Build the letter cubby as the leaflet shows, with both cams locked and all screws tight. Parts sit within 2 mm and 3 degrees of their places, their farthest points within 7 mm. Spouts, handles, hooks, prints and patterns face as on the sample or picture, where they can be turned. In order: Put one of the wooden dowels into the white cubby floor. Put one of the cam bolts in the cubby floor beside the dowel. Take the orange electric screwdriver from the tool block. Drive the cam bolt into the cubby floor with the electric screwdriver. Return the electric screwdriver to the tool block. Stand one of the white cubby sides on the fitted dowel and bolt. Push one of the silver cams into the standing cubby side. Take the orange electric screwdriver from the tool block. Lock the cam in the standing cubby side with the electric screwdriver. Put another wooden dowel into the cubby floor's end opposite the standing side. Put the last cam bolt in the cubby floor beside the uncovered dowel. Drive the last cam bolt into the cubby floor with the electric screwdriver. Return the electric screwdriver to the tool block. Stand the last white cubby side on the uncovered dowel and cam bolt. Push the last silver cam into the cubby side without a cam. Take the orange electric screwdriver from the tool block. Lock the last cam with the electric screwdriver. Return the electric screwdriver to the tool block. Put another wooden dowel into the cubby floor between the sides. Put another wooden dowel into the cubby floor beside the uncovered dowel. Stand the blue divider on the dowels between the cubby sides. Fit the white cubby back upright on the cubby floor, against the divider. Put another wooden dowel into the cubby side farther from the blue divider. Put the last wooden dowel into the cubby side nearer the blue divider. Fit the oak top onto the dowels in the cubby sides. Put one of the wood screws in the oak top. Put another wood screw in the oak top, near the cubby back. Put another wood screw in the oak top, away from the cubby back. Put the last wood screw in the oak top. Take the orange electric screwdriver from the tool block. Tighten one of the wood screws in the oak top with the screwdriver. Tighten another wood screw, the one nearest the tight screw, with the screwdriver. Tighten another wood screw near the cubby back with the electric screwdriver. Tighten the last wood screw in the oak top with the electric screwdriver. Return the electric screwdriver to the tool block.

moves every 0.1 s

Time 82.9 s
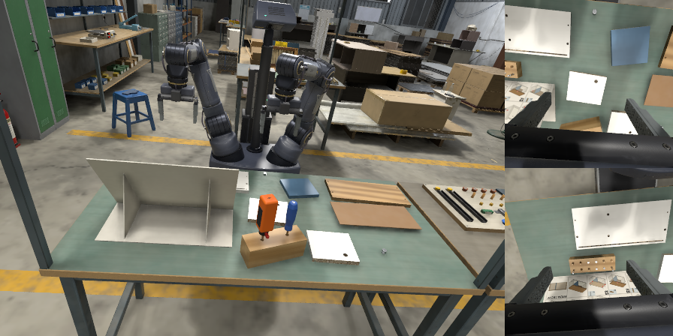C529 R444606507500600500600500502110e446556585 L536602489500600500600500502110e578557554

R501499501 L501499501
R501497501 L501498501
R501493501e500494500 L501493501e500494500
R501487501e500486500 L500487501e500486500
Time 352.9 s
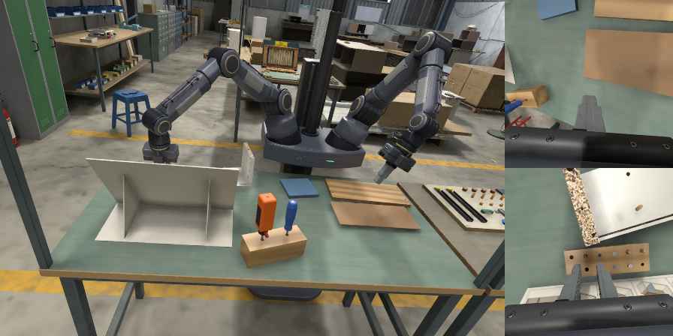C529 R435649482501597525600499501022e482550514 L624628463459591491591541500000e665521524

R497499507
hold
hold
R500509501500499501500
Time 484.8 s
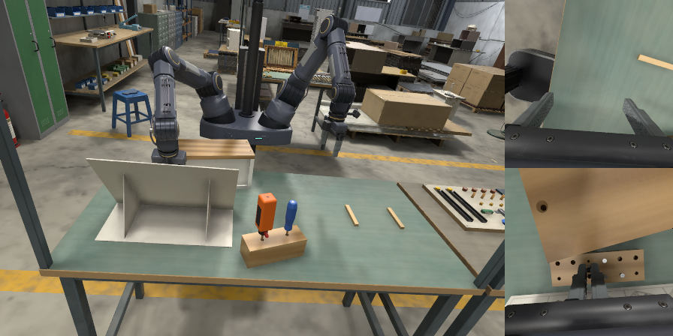C529 R442653481499597526600500502006e427559534 L594626519500600500521500402104e588518580

R521468474
R534466479e523503489
R541465490
R544465501
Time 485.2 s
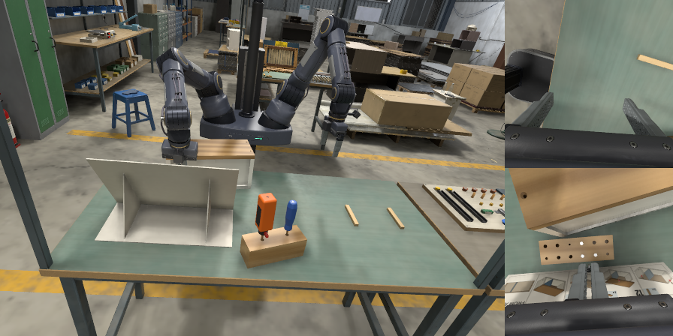C529 R456639473499597526600500502006e436559530 L594627519500600500521500402104e588518580

R546466507
R548469512
R546471516500501499500
R547472520
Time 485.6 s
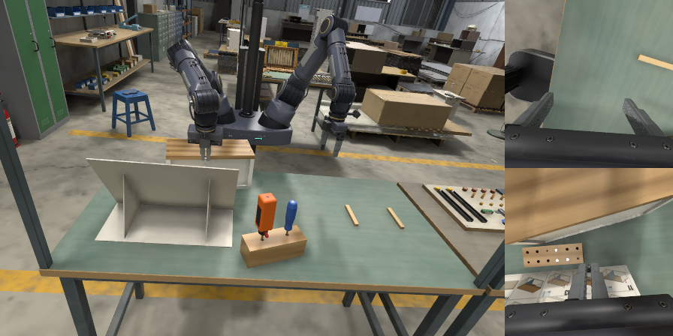C529 R476625478499597526600500502006e445551532 L594626519500600500521500402104e588518580

R546474523
R545477526
R545478529
R544481533e513486509
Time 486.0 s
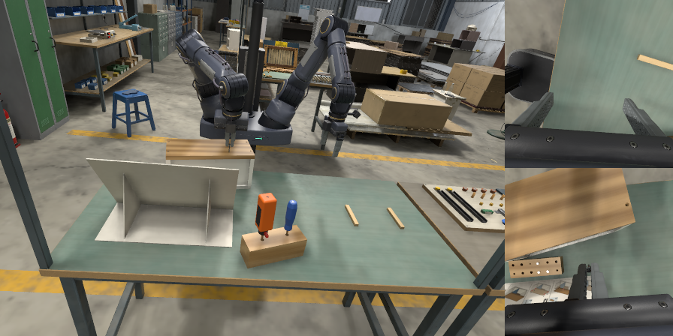C529 R496615489500597526600500502006e452542537 L594626519500600500521500402104e588518580

R542485537e511487509
R537491541e509486511
R532497545e506485512
R522506543e502488510
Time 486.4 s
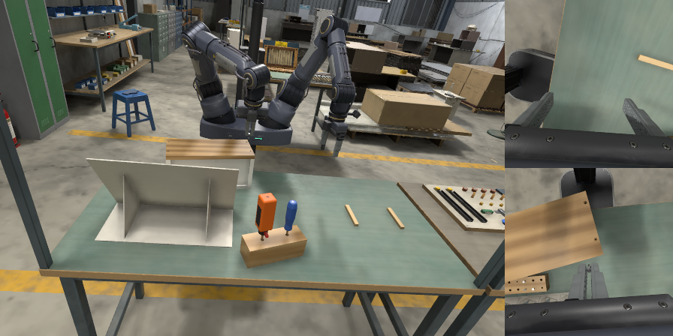C529 R512611506500597526600500501006e455536542 L595626519500600500521500402104e588518580

R511514535e499493507
R503520519
R500521506
R499515501
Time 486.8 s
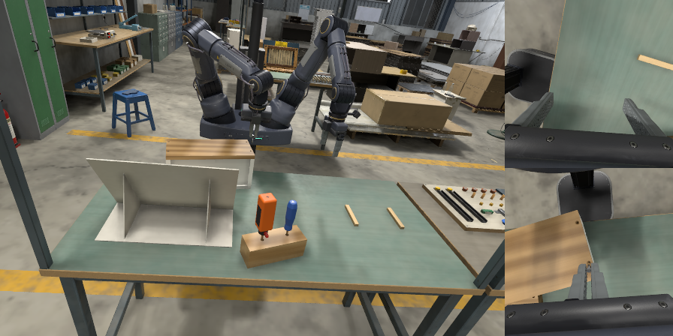C529 R515619516500597526600500501006e455535543 L594626519500600500521500402104e588518580

hold
hold
hold
R498506501498500500500
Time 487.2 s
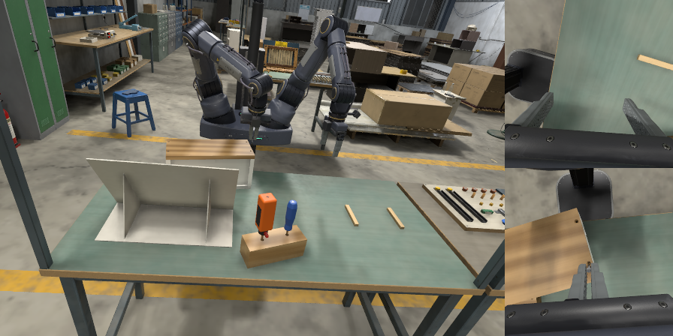C529 R515620516500597526600500501006e455535543 L594626519500600500521500402104e588518580

R498513501496500500500
R498513502
R499510502
R499508500
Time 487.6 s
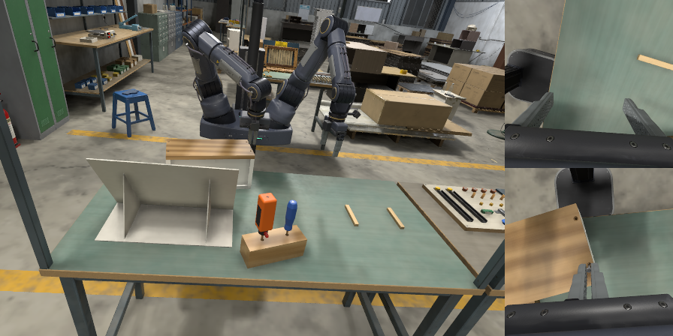C529 R515626516500597523600500502006e455536542 L594626519500600500521500402104e588518580

R499507500
hold
hold
hold
hold
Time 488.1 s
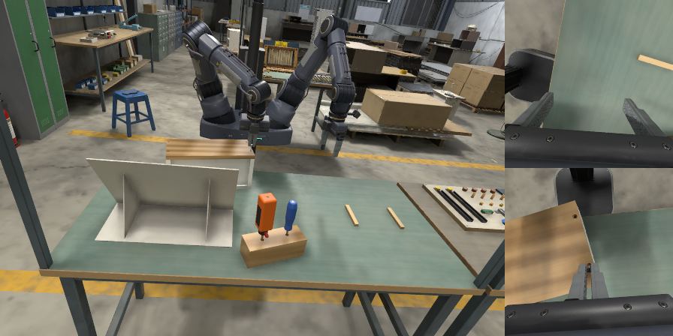C529 R515628516500597523600500501006e456536542 L594626519500600500521500402104e588518580

R499503501
R499507501
R499509501
R499508501
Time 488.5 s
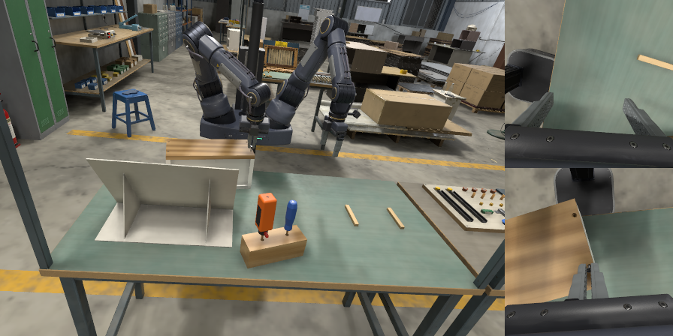C529 R515630515500597523600500501006e456537541 L595626519500600500521500402104e588518580

hold
hold
hold
R500499501500500500510
hold
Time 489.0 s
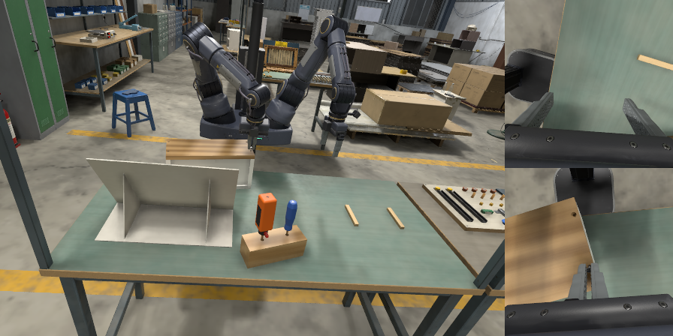C529 R515631515500597523600500501006e456538540 L594627519500600500521500402104e588518580

hold
hold
R499497501
R497487500
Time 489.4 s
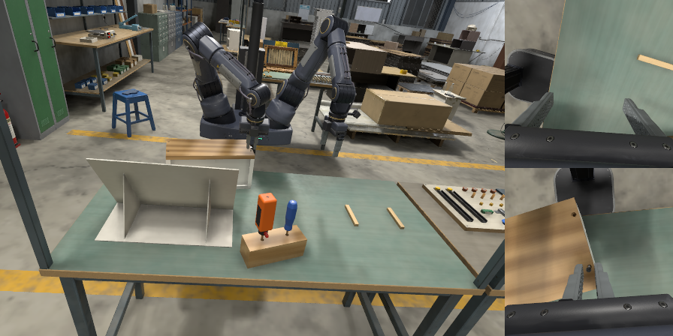C529 R514630515500597523600500501016e456537541 L594627519500600500521500402104e588518580

R493477498500500500506
R478477489
R462483480
R452493474e474504501
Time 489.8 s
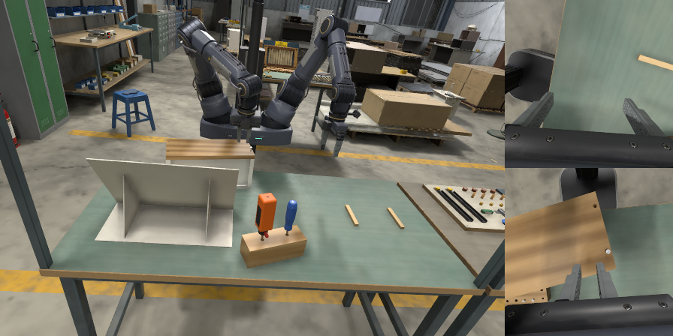C529 R503622509500597523600500501022e450535544 L594626519500600500521500402104e588518580

R450502473501500500500
R449508472
R450511472
R450515473
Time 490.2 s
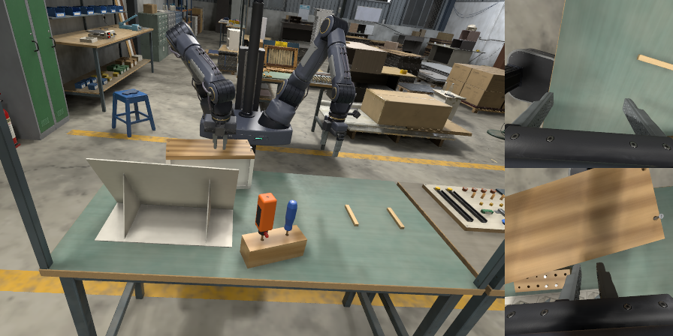C529 R482625496500597524600499501022e441539542 L594626519500600500521500402104e588518580

R452519474501500501500
R452523473
R454527474
R456531476500500500500
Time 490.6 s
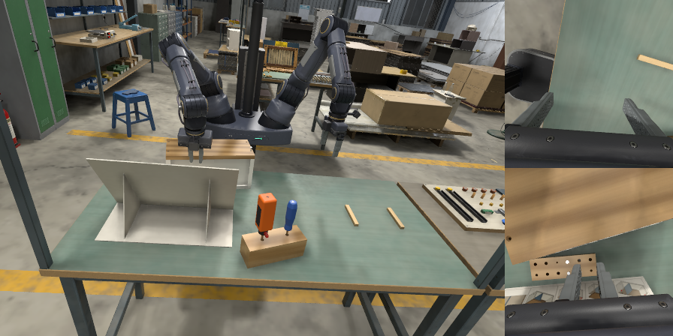C529 R462636483500597525600500501022e435548537 L594626519500600500521500402104e588518580

R460533478e488533484
R467531482
R477525488
R488515494500500501500
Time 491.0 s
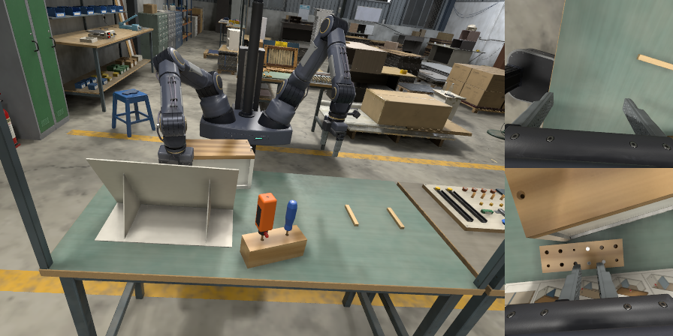C529 R449649476500597526600500501022e431560531 L594626519500600500521500402104e588518580

hold
hold
R500498501
hold
hold
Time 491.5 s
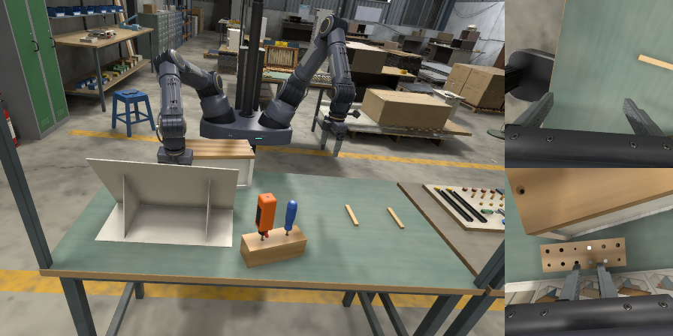C529 R449649476499597526600501501022e432561531 L594626519500600500521500402104e588518580

R501510501
R501520501
R501524501500500499500
R500522500
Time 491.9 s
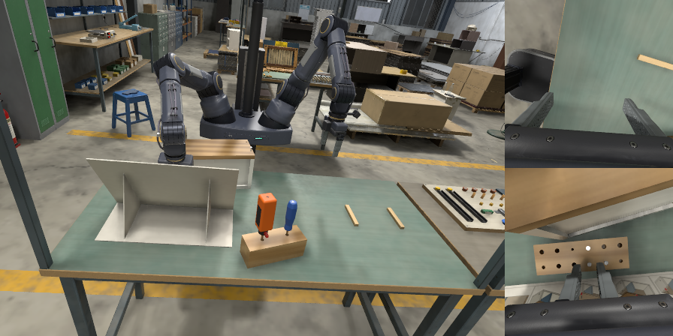C529 R449656476500597526600500501022e432565529 L594626519500600500521500402104e588518580

R500519501
R500516501
R500512501
R500509501
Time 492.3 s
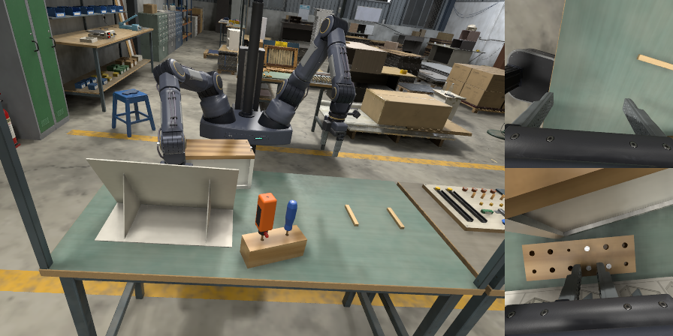C529 R449664476500597526600500501022e432569527 L594626519500600500521500402104e588518580

R500505501
hold
hold
R500499501500500500478
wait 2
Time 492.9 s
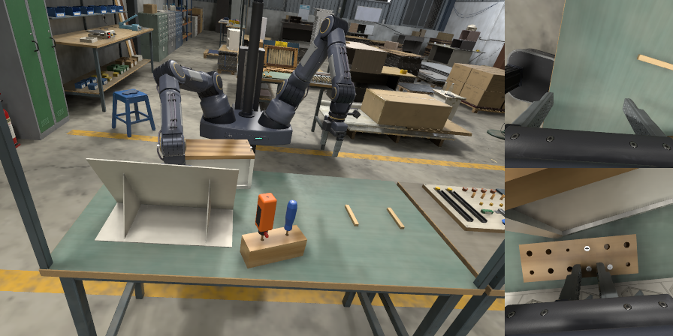C529 R449665476500597526600500501022e432570527 L594626519500600500521500402104e588518580

hold
hold
hold
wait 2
R500487501
